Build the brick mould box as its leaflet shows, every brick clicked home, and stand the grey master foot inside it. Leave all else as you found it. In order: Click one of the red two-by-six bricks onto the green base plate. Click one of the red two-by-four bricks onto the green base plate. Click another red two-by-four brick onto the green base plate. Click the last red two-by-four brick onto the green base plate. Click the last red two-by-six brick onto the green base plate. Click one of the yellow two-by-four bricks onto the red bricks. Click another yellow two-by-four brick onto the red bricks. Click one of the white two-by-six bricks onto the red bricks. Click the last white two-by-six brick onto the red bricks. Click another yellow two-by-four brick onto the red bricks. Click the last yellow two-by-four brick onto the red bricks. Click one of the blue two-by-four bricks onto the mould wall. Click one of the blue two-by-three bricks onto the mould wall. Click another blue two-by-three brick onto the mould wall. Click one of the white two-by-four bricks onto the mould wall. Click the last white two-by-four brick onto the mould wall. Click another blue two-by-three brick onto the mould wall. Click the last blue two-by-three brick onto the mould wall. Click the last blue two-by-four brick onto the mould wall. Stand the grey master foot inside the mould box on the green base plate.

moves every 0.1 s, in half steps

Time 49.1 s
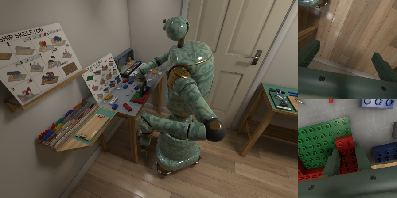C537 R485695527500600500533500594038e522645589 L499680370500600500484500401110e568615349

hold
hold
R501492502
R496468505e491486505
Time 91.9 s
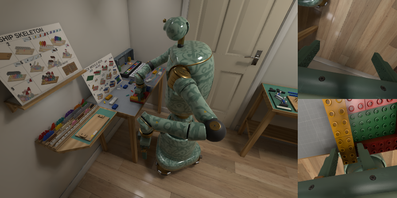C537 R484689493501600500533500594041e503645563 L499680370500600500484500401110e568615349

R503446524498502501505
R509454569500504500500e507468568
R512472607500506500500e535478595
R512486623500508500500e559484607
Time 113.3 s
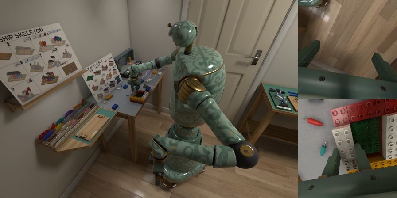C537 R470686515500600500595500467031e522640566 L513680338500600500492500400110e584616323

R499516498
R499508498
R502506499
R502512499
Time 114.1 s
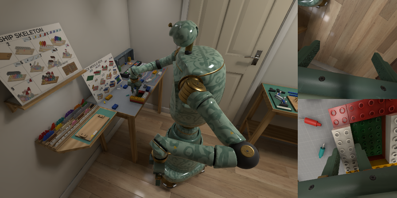C537 R470690515499600500595501468032e522642565 L514680338500600500492500400110e584616323

hold
R503510501
R503502501
R503500501
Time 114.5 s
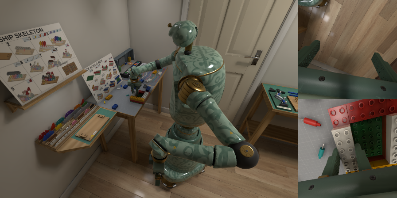C537 R470691515500600500595500468031e522642565 L513681338500600500492500400110e584616323

hold
hold
hold
R500500500500500500510
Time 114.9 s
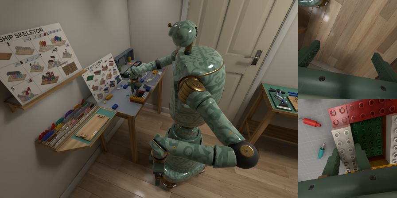C537 R470691515500600500595500467031e523642565 L513680338500600500492500400110e584616323

hold
hold
hold
R500496500
R500482500
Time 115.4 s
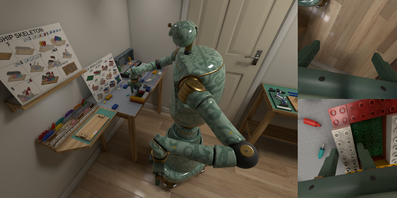C537 R470690515500600500595500467041e523641565 L513680338500600500492500400110e584616323

R500468500
R502464499
R502470499500500500466
R503482501
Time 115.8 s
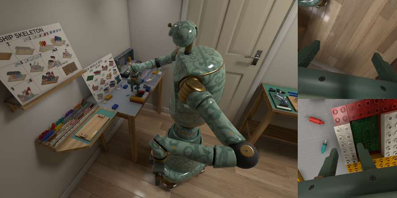C537 R470684515499600500595501467029e521637567 L513680338500600500492500400110e584616323

R505494502
hold
hold
R500510500
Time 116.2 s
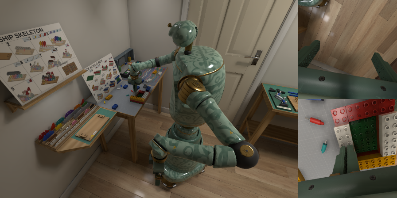C537 R471683515499600500595501467003e521637567 L513680338500600500492500400110e584616323

R500520500
R502520499
R502516499
R500518500e507516492
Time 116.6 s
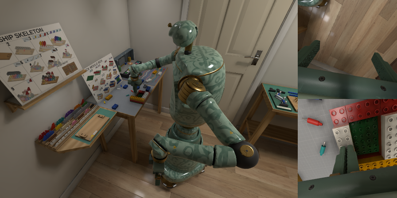C537 R471686515499600500595501467003e522639567 L514680338500600500492500400110e584616323

R500526500
R501532502
R501534502
R501532502
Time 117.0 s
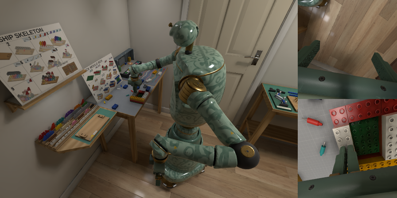C537 R471687515499600500595501467004e522640566 L514680338500600500492500400110e584615323

hold
R500520500
R503508501
R502494499
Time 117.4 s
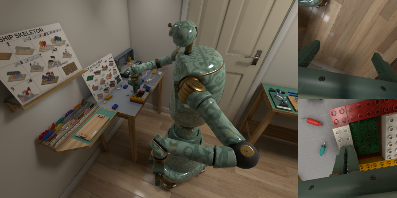C537 R471687515499600500595501467004e522640566 L513681338500600500492500400110e584616323

R502482499
R501480502
hold
hold
hold
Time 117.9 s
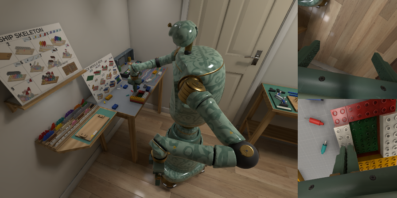C537 R471684515500600500595501467003e521638567 L513680338500600500492500400110e584615323

R482492495496516502500
R460484491493532504540
R437486489489548505540
R422490487487560509540
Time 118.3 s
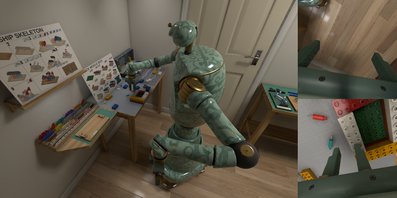C537 R462682514497600496585500447042e517637564 L513680338500600500492500400110e584615323

R420494488486566512534e476512469
R426496490489566514500e481514469
R427498491490566516500e481512469
R428496493493566517500
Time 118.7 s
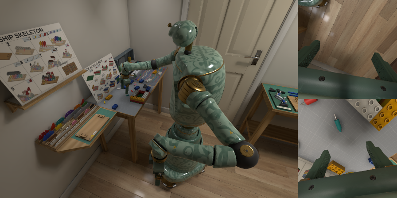C537 R445681511485598491549500413076e512639558 L513680338500600500492500400110e584615323

R428498493495566516500
R428500493495566518500
R428502495498566514500
R427504496499566507500
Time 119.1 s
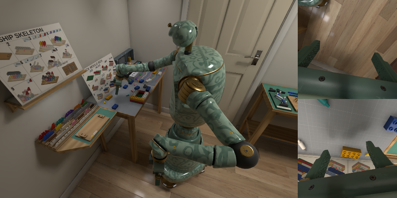C537 R430681510472596500501500400076e506639549 L513680338500600500492500400110e584616323

R424514495500564504500
R428524493501558502500
R451530495501540502500
R472530498501522502500
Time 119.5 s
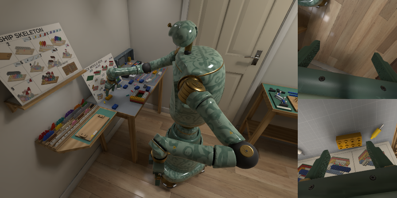C537 R415686508474596511461500408076e496635532 L513680338500600500492500400110e584616323

R489520501501510502500
hold
R500500500
hold
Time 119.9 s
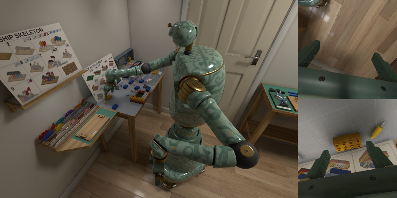C537 R414689508474596513457500410076e495635530 L513680338500600500492500400110e584616323

R500502500
R498508501
R496516502
R495524503
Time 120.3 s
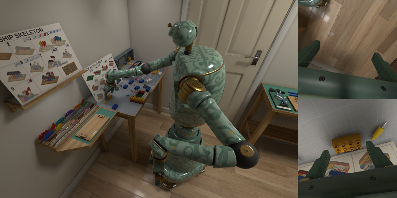C537 R413691509474596513457500410076e495635529 L513680338500600500492500400110e584616323

R495530503
R496526502
R498516501
R499508503
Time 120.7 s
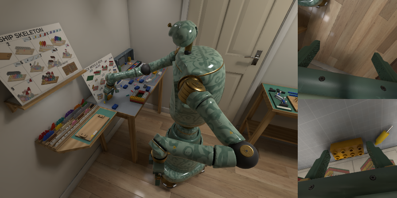C537 R412696509474596513457500410076e495636526 L513680338500600500492500400110e584616323

hold
hold
R500498500500498500460
R500498500500498500460
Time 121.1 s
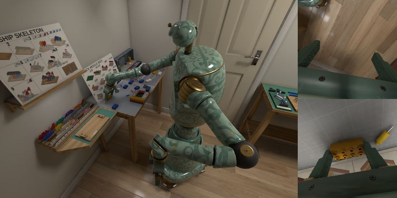C537 R412696509474596513458500409063e495636526 L513680338500600500492500400110e584616323

R500498500500500500460
R502498499501500502490
R502500499501500502490
R501500502500500500490
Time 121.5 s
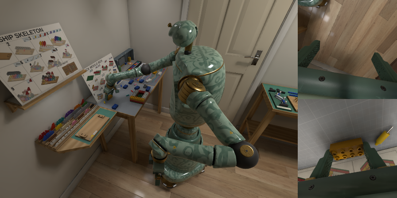C537 R412696509473595513457500410063e495636526 L513680338500600500492500400110e584616323

hold
hold
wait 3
R504476500
R513450503500496500500
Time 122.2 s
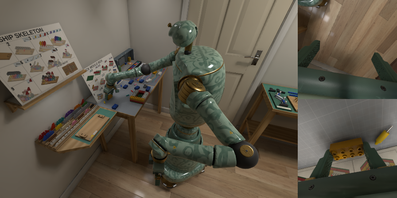C537 R412694509473595513458500409063e495636527 L513680338500600500492500400110e584616323

R534430510500478500500
R560424517499458498500
R579444524499444498500
R584468526501438497500e558508596
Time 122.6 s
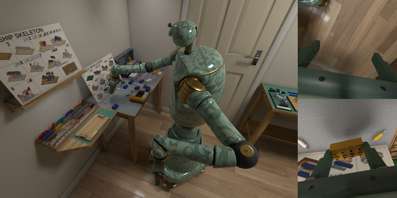C537 R423680512470595505484500401063e503639544 L513680338500600500492500400110e584616323

R582486522501436497500
R581496520501436497500
R579500521499436498500
R579502521499436498500
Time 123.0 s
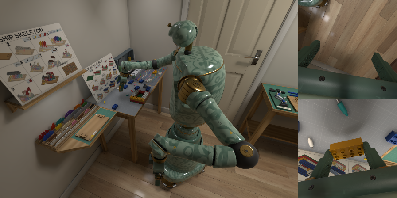C537 R441678517471595491531501405063e516640562 L513680338500600500492500400110e584616323

R579502519499436498500
R579500521499436498500
R582500522500436500500
R587502524500436500500
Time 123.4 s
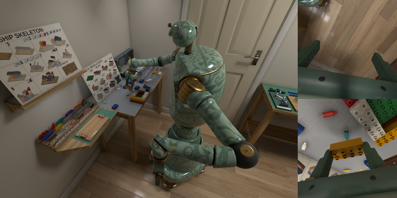C537 R458678522478595479572501431063e530637573 L513680338500600500492500400110e584616323

R591506527501440497500
R589508528501446497500
R570512521499460498500e554482525
R545514514499476498500
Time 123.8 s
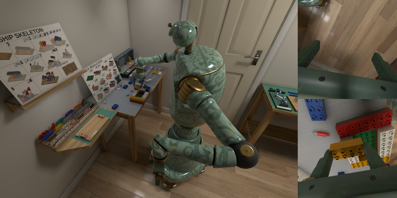C537 R476680528488595473593501463063e544632581 L514680338500600500492500400110e584615323

R521510507
hold
hold
hold
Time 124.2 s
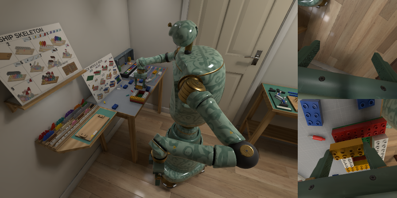C537 R479681529490596472594500467063e546631582 L513680338500600500492500400110e584615323

R502510504500498500500
R503520505
R501528502
R499530498
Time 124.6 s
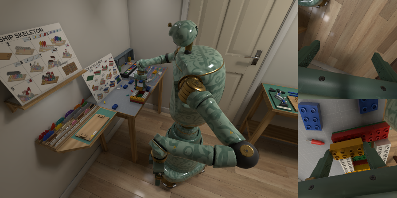C537 R479685529491595472595500468063e547633582 L513680338500600500492500400110e584615323

R499524498
R499516498
R501508497
R501506497
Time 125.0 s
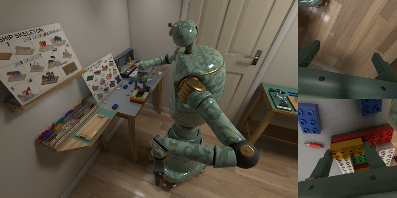C537 R479689529490596472595500468063e547635581 L513680338500600500492500400110e584615323

R501512497
R501518497
R501524497499500498500
R501526497
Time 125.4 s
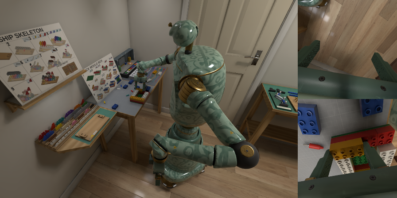C537 R479690529490595471595500468063e547635580 L514680338500600500492500400110e584615323

hold
R501520497
R502510499
R502502499
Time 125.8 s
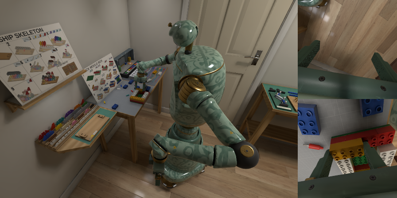C537 R479690529490595471595500468063e547635580 L514681338500600500492500400110e584615323

R502500499
hold
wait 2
R502500499500500500510
hold
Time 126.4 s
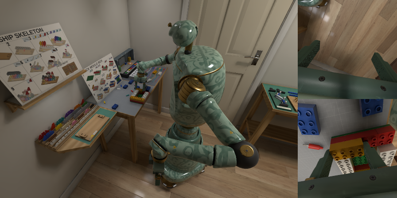C537 R479690529490595471595500467072e547635581 L513680338500600500492500400110e584615323

hold
hold
R501494502
R502474508
R507452519502500499473
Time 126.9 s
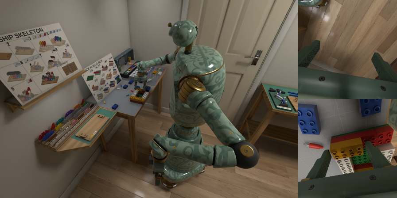C537 R479689529490595471595500468073e548634581 L513680338500600500492500400110e584615323

R521450552504502498500
R534460588505502497500
R543476610507502496500
R547492618509504496500
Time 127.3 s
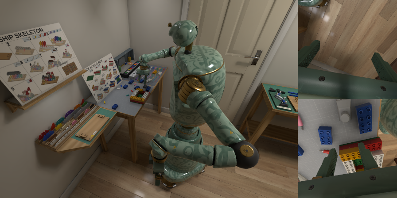C537 R486680547491597476594500466046e557617589 L513680338500600500492500400110e584615323

R547500618510504497500
R545500618510504497500
R545498618511504495500
R545500618511504495500
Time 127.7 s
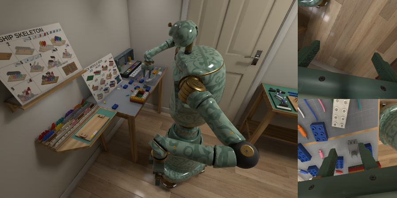C537 R496680573493598483593500463046e564593591 L513680338500600500492500400110e584615323

R546500620511506495500
R546498622511506495500
R547498619512504497500
R546500618511504495500
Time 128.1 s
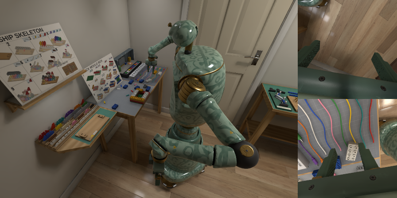C537 R506679600496600491591500459046e566583590 L513680338500600500492500400110e584615323

R546500618511504495500
R546504616509504496500
R541518607509504496500
R536534592507502496500
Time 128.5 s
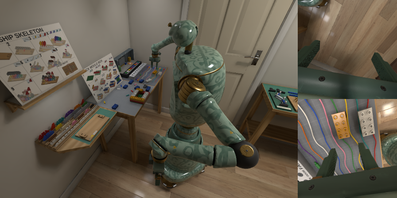C537 R514680623498600497590500457046e566588590 L513680338500600500492500400110e584615323

R523544556
R510544524504500498500
R503526505
hold
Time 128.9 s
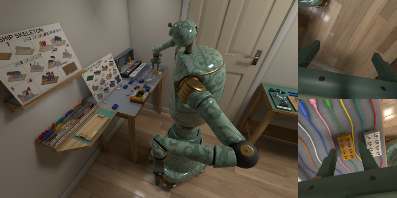C537 R519689633500600500590500456046e565596591 L513680338500600500492500400110e584615323

hold
hold
hold
R497508504
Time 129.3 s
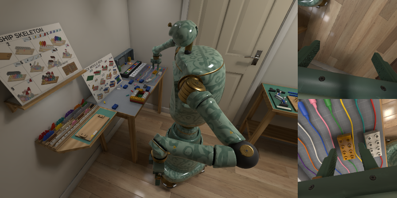C537 R519689633500600500590500456046e565596591 L513680338500600500492500400110e584615323

R497516508500502500500
R498528505
R499534503
R500528500
